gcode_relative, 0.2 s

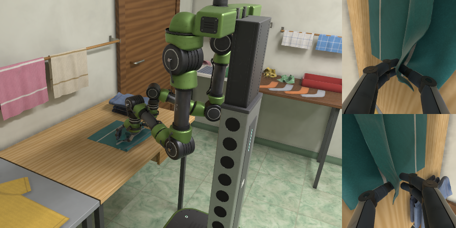R 475 -92 848, 64 -3 -77, 77 -3 64, 1, tips 0 -9 143, 12 9 145, -12 10 145. L 466 108 843, 63 3 -77, -77 -4 -63, 0, tips 0 6 144, 12 -7 147, -12 -8 147. Base. Camera -397 1257 1631, 41 -82 -41, -88 -46 5

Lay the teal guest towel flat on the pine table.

T1 G91 G1 X10.0 Y-0.1 Z-1.7 A0.0 B0.0 C0.0 S22.2
T1 M100 (thumb) 0.0 -4.3 0.1
T1 M100 (index) 0.0 3.6 0.1
T1 M100 (middle) 0.0 2.9 0.3
T2 G91 G1 X10.1 Y0.2 Z0.0 A0.0 B0.0 C0.0 S14.1
T2 M100 (thumb) 0.0 5.2 0.2
T2 M100 (index) 0.0 -5.4 -0.1
T2 M100 (middle) 0.0 -4.0 -0.1
